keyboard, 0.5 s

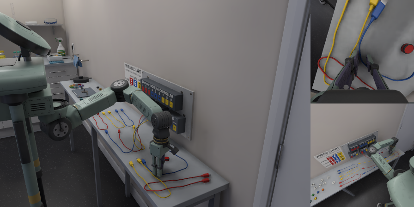R 23 659 950, -3 100 1, 55 0 84, 21. Base. Camera 678, 0 34 94, 100 -1 0

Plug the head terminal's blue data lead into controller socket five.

> a39 w31 e23
